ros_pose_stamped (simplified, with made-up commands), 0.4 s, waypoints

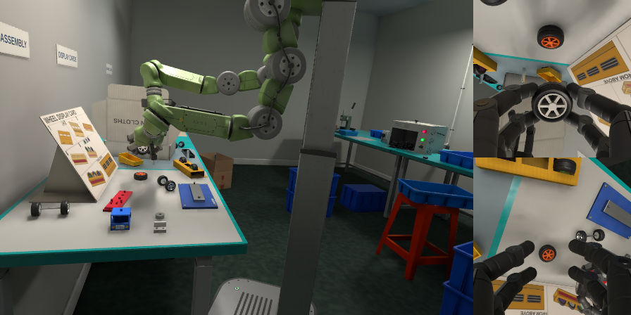R 501 33 969, -24 22 -95, -78 53 32, 39, tips 18 -28 146, 18 27 147, -18 28 146, -18 -28 147. L 486 156 933, 59 -60 -54, 71 71 -1, 31, tips 19 23 145, 18 -24 145, -18 -21 145, -18 21 145. Base. Camera -93 1065 1159, 24 -95 -22, -96 -26 9
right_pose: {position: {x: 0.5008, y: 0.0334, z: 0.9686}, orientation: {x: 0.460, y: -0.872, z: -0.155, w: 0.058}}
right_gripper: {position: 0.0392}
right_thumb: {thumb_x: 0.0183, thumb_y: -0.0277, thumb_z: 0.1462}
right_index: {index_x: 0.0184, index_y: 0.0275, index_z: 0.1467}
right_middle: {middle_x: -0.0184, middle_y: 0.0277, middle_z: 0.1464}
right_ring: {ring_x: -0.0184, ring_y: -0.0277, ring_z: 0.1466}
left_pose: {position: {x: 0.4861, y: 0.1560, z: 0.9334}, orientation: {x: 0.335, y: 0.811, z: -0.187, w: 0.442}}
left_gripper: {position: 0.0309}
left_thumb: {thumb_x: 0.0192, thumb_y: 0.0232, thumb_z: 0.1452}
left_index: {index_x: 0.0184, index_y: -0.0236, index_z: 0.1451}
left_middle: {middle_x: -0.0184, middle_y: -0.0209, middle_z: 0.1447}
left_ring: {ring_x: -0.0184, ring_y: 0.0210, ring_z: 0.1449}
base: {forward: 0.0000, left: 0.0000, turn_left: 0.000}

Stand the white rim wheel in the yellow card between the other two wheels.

right_pose: {position: {x: 0.5038, y: 0.0653, z: 0.9590}, orientation: {x: 0.345, y: -0.919, z: -0.177, w: 0.065}}
right_gripper: {position: 0.0396}
right_thumb: {thumb_x: 0.0183, thumb_y: -0.0270, thumb_z: 0.1461}
right_index: {index_x: 0.0184, index_y: 0.0270, index_z: 0.1465}
right_middle: {middle_x: -0.0184, middle_y: 0.0275, middle_z: 0.1466}
right_ring: {ring_x: -0.0184, ring_y: -0.0278, ring_z: 0.1465}
left_pose: {position: {x: 0.4891, y: 0.0889, z: 0.9160}, orientation: {x: 0.342, y: 0.757, z: -0.225, w: 0.509}}
left_gripper: {position: 0.0162}
left_thumb: {thumb_x: 0.0183, thumb_y: -0.0081, thumb_z: 0.1297}
left_index: {index_x: 0.0194, index_y: 0.0209, index_z: 0.1201}
left_middle: {middle_x: -0.0174, middle_y: 0.0191, middle_z: 0.1227}
left_ring: {ring_x: -0.0174, ring_y: -0.0200, ring_z: 0.1218}
